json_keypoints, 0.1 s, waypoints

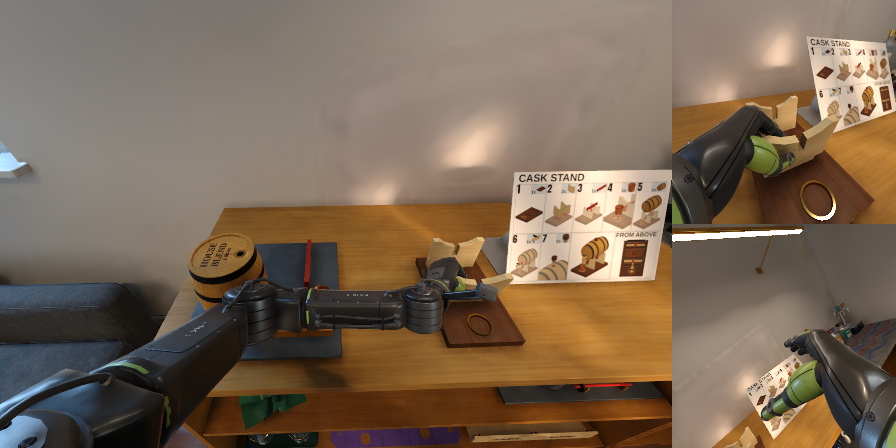R 283 -500 433, 78 60 -16, 61 -68 42, 96, tips 15 -12 123, 21 106 124, 4 106 125, -13 107 122, -28 104 102. L 563 -138 88, 37 -61 -70, -93 -22 -29, 9, tips 14 -32 125, 17 -56 126, 4 -56 126, -13 -53 122, -28 -51 109. Base. Head 18 38. Camera 103 24 577, 74 25 -62, 32 -95 0
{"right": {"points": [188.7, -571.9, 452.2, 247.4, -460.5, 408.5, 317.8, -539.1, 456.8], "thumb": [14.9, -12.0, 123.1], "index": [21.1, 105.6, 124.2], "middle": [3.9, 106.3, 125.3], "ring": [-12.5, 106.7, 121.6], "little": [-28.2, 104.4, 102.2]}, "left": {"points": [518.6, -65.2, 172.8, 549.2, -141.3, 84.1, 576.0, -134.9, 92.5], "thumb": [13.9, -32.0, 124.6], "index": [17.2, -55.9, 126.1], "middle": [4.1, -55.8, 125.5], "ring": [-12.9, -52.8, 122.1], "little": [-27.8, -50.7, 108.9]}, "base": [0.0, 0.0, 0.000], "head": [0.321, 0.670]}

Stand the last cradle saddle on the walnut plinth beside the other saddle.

{"right": {"points": [189.1, -572.5, 451.4, 247.9, -461.1, 407.7, 318.2, -539.7, 456.0]}, "left": {"points": [540.3, -61.9, 172.3, 563.4, -139.2, 82.9, 582.6, -134.5, 86.0], "thumb": [18.2, -54.5, 116.5], "index": [19.6, -36.0, 117.8], "middle": [4.2, -54.1, 124.4], "ring": [-12.6, -51.2, 121.6], "little": [-27.8, -50.6, 108.8]}, "base": [0.3, -0.4, -0.001], "head": [0.320, 0.670]}
